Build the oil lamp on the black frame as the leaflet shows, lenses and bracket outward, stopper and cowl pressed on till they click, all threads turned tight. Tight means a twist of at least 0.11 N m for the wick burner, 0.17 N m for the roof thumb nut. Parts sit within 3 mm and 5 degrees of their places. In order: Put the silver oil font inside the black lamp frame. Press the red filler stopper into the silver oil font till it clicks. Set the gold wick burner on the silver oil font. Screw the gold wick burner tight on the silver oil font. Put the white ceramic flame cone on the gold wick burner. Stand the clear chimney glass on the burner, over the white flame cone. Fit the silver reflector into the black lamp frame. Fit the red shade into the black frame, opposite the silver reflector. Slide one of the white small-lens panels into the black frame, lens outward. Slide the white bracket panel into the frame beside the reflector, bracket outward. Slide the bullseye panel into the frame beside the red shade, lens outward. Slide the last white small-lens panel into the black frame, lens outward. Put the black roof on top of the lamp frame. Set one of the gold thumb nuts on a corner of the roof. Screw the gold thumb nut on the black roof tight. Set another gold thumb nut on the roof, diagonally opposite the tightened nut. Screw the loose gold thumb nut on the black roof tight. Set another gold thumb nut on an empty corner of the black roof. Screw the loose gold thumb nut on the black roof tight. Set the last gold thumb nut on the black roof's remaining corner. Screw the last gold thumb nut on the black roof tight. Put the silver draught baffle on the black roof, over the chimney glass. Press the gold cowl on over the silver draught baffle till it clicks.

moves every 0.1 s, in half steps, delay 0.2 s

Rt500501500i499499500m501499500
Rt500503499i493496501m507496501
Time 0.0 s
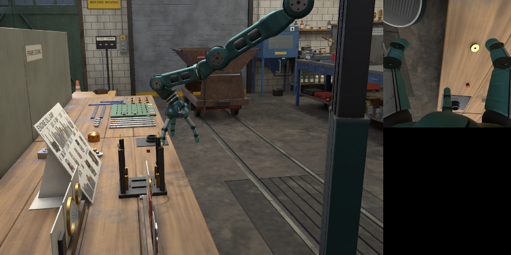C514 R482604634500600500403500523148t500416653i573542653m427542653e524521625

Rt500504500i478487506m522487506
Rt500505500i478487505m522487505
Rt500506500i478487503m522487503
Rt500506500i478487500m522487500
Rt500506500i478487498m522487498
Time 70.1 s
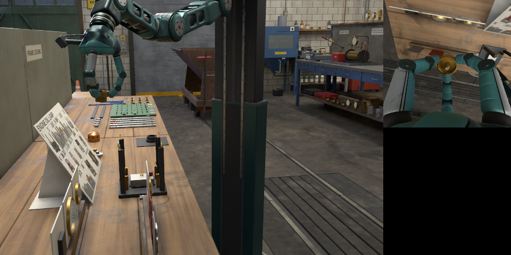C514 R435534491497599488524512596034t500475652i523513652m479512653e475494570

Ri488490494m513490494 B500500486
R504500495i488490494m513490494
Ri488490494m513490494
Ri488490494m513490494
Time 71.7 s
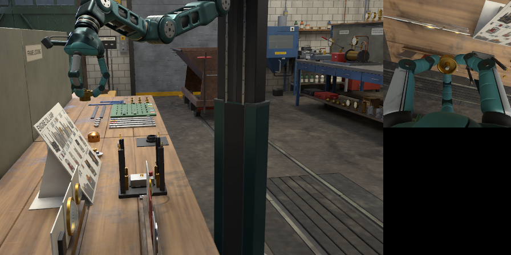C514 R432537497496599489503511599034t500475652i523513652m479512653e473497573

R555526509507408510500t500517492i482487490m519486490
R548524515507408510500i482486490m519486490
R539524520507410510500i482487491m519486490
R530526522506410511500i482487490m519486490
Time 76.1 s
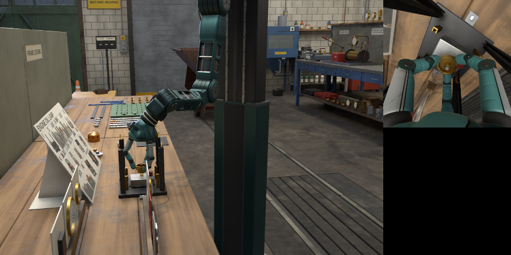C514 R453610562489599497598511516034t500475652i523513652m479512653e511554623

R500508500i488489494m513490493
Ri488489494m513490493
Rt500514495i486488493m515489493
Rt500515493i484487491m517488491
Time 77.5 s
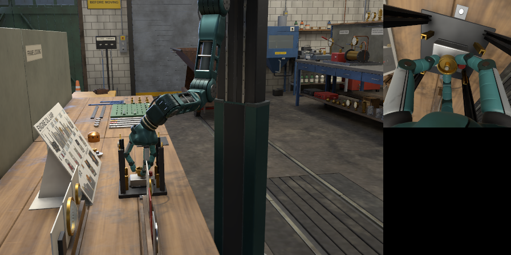C514 R453612562488599500597512480033t500475652i523513652m479512652e508552616

Ri482486490m519487490
Rt500513495i486489493m514490493
Rt500504498i495496498m505496498
Rt500499500i501500500m499500500
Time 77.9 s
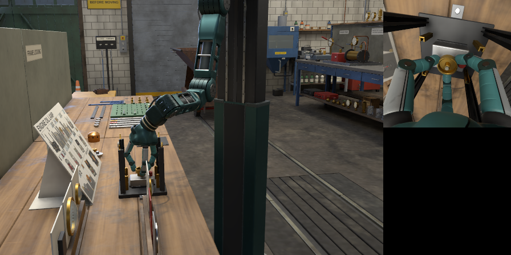C514 R453612562488599501597512478034t500475652i523513652m479512652e508552616

Rt500499500
Rt500499500i501501500m499501500
Rt500498500i502501500m498501500
Rt500495500i504502500m495503500
Ri505503501
Ri503501501
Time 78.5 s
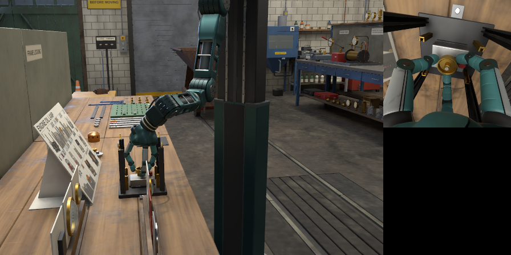C514 R453612562488599501597512478040t500472652i525515652m476514653e508552616

Ri500500501
hold
hold
R500496500
R500494500501496498500
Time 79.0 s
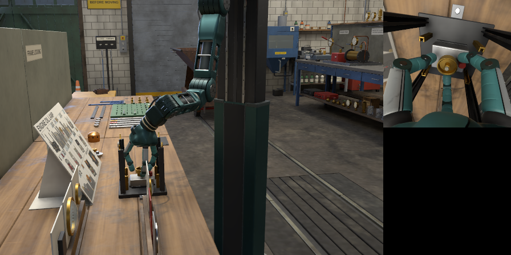C514 R453612562488599501597512478047t500468652i528516653m472516653e508552616

R500494500506472496500
R500494500510446493500
R500496500512434492500
R500500500512432492500
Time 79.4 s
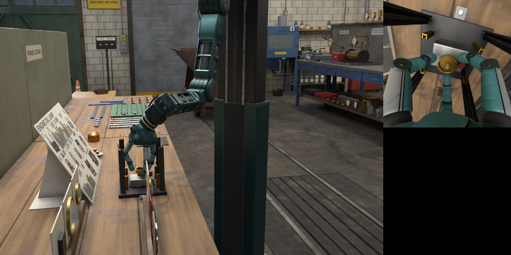C514 R453611562491600503600509499047t500468652i528516653m472516653e509552618

R497502501512432492500
R497504501510436491500
R498504499507460494500
R500502500
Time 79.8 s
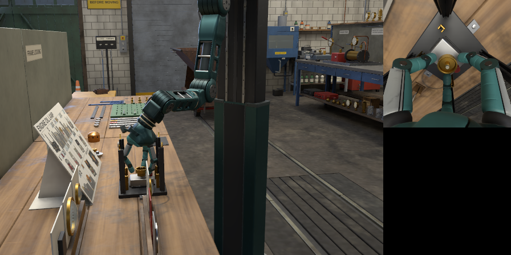C514 R453611562494599508588501548047t500468652i528516653m472516653e508553621

hold
hold
R500500500500504500500t500503500i497498500m503498500
R500500500500508500500t500505500i495497500m505497500
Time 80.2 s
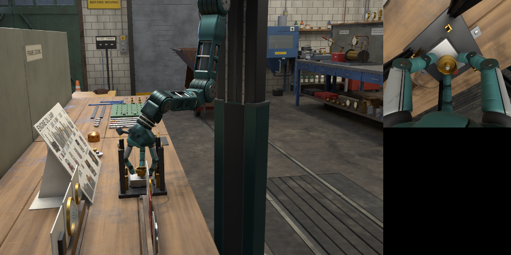C514 R453612562494599509585500553047t500468652i527516653m472516653e508553621

R500500500500512500500t500505500
R500500500500522500500t500501500i497498499m502499499
R500500500500554500500t500505498i493496497m506496497
R500500500500584500500t500508497i489494495m510494495
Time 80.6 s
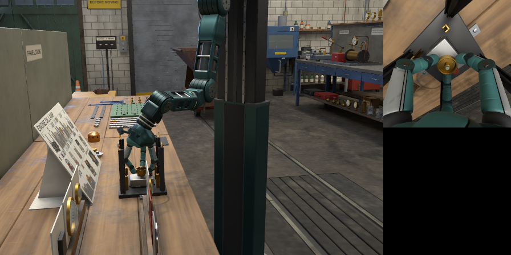C514 R453612562495599510590500544038t500473652i523513653m476514653e508553620

R498500499500598500500t500507498i492495497m509495497
R496500498500600500500t500507498i492495497m509495497
R496498498502602501500t500508497i491495496m510494496
R496498498502602501500i490494496
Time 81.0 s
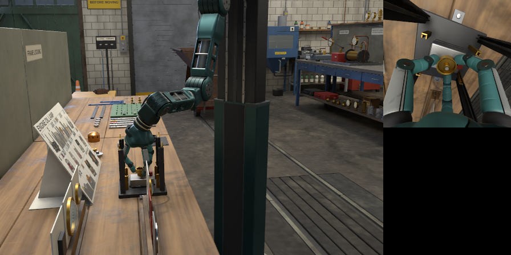C514 R454612562503600510597500477035t500474652i522512652m477513652e503548609

R498498499500602500500
R498498499500600500500
R497498501501600498500
R497498501501594498500
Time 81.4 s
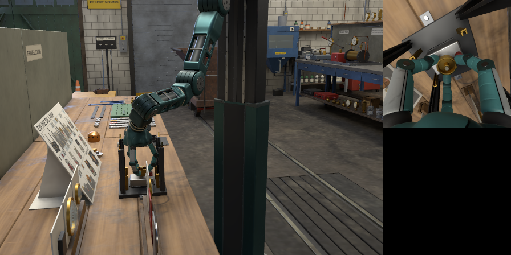C514 R454612562508600505554500416034t500474652i521512652m477513652e494541598

R497498501501560498500
hold
hold
Rt500507498i492495497m508495497
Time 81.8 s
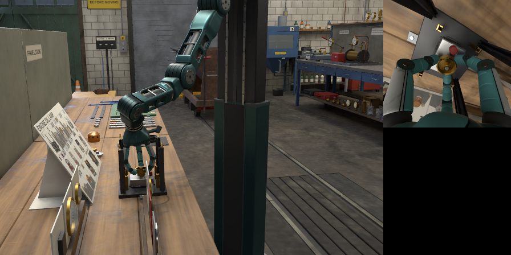C514 R453612562510599502511501401034t500474652i521512652m477513652e487536595

Rt500504498i495497498m505497498
R500500500500496500500t500501500i498499500m502499500
R498498499500492500500t500499500i501500500m499500500
R497498501500488500500t500499500
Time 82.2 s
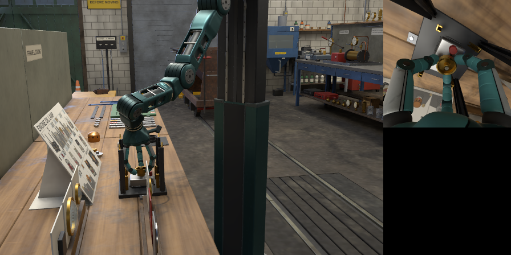C514 R453612562510599502514501401036t500473652i522513652m477513652e487536594

R500500500500478500500t500499499i501501499m498501499
R500502500500446500500t500498500i501501500m497501500
R501500498500416500500t500497500i502501499m497502500
R503500499500404500500
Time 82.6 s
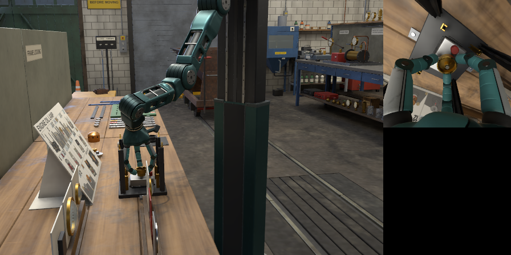C514 R453612562510599505543500410041t500471652i525514652m475514652e490538596

R502500501500400500500i501501499
R502500501500398500500
R502500501500400500500
R502502501500400500500i502501501m499500500
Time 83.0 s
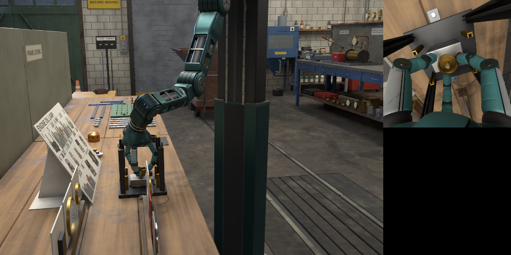C514 R453612562504599510594500465044t500469652i526515651m473515652e500546605

R502502501498400499500t500499500
R504500502497400501500m499501501
R501500503499406502500
R499500502499442502500
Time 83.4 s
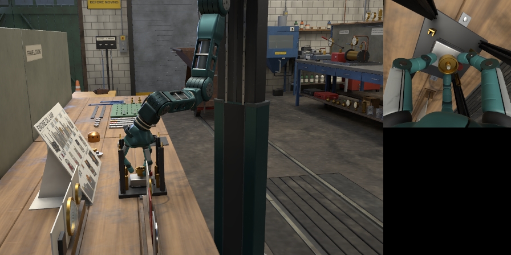C514 R453612562496599510592500539047t500468652i527516652m472516652e507552617

hold
hold
R500500500500500500500
hold
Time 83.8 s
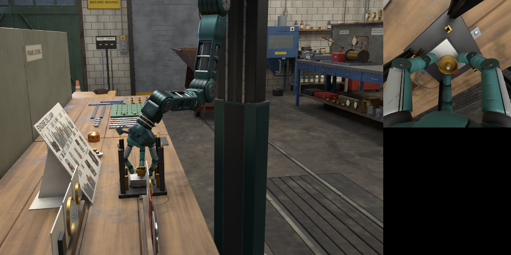C514 R453612562494599509585501553047t500468652i528516652m472516653e508553621

hold
hold
hold
R500502500501504498500t500504500i496498500m505497500
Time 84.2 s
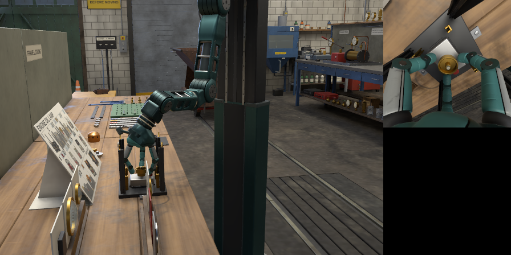C514 R453612562494599509584501554047t500468652i528516652m472516653e509553621

R500502500501508498500
R500500500500512500500t500504500i496498500m505497499
R500500500500522500500t500500501i499500500m502499499
R500500500500554500500t500503499i496497498m505497498
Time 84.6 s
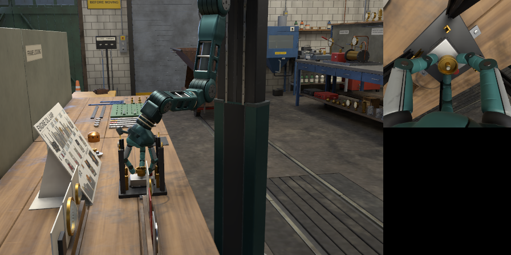C514 R453612562495599510588500547039t500472652i524514652m476514653e508553620

R500500500500584500500t500506498i491495497m509495497
R496500498500598500500t500508497i490494496m511494496
R496500498500602500500m510494496
R496500498500600500500
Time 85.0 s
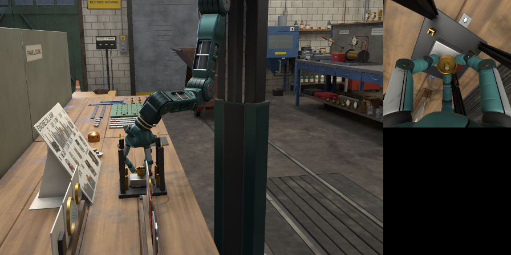C514 R453612562501599510600500495035t500473652i522513652m478513652e504550612

R496498498502600501500
R498498499503602499500
R498500499501602498500
R497498501500600500500
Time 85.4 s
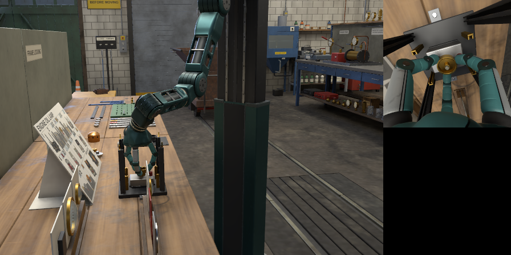C514 R453612562507599507569500427034t500474652i522513652m478512652e496542600

R497498501500594500500
R499498502501558498500
R499498502499520497500
Rt500505498i493496497m507496497
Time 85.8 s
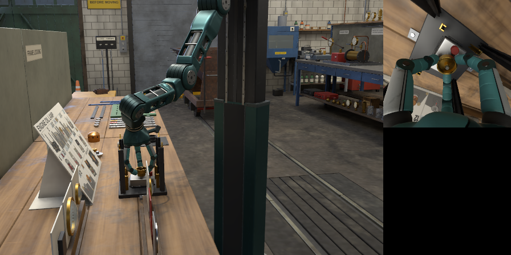C514 R453612562510599502512501401034t500473652i522513652m478512652e487536595

Rt500503499i495497498m506497498
Ri496498498m504497498
R498500499500496500500t500501500i499499500m502499500
R498500499500492500500t500500499i501500500m500500499
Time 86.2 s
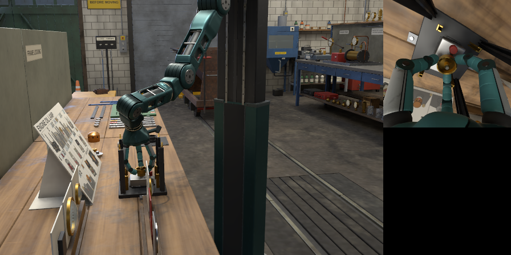C514 R453612562510599501512500401035t500473652i522513652m478513652e487536595

R500498500500488500500t500499500m499501500
R500498500500478500500t500498500i501501500m498501500
R501500498500446500500t500498500i501501499m498501500
R501502498500416500500t500498500i502501499m497502500
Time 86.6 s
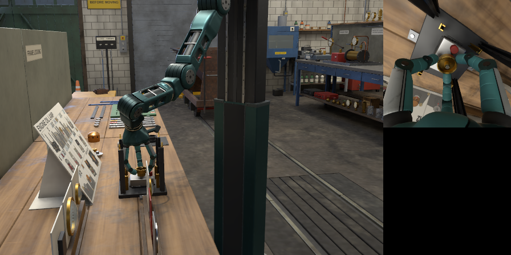C514 R453612562510599503527500404039t500471652i525514652m477513652e488537595

R502502501500402500500
R502500501500400500500
R502500501499400502500
R502500501499398502500t500499500i501501501m498501500
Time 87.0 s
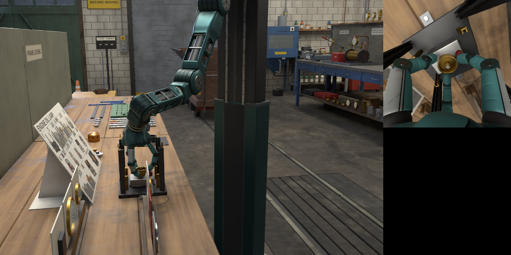C514 R453612562507599509579500439043t500470652i526515651m474515652e497544602

R502500501500398500500t500498500
R504500502500400500500
R504500502498400499500i501500500
R502500501498406499500
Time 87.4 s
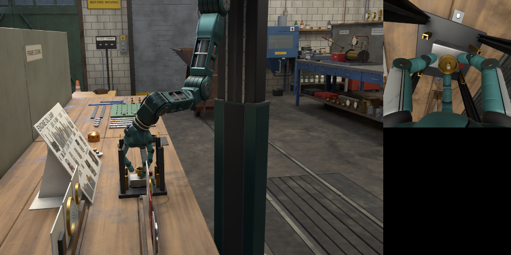C514 R453612562498599511598499521047t500468652i527516652m473516652e505551614

R497500501499442502500
hold
hold
hold
